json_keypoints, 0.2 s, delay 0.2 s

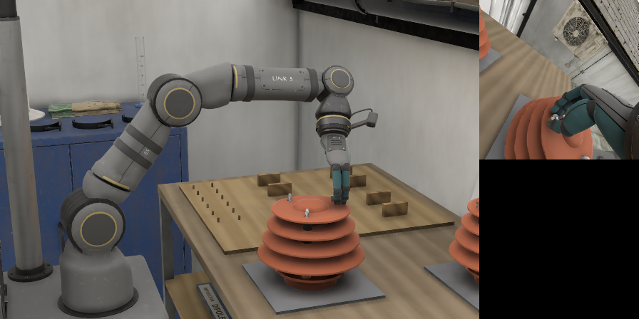R 508 -82 167, 1 1 -100, -37 -93 -1, 11, tips 11 27 104, 20 50 104, 6 52 105. Base. Camera -31 -1295 628, 26 92 -28, 96 -28 -1
{"arm": {"points": [507.1, -82.9, 286.5, 513.6, -67.3, 166.7, 502.3, -96.3, 166.4], "thumb": [10.8, 27.3, 103.7], "index": [19.5, 50.1, 104.4], "middle": [5.6, 51.8, 105.1]}, "base": [0.0, 0.0, 0.000]}

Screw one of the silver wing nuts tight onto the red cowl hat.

{"arm": {"points": [506.8, -82.6, 286.0, 513.1, -74.1, 166.1, 501.4, -90.4, 166.0], "thumb": [14.8, 29.4, 103.7], "index": [19.4, 50.6, 104.4], "middle": [4.9, 50.1, 104.3]}, "base": [-0.1, 0.1, 0.000]}
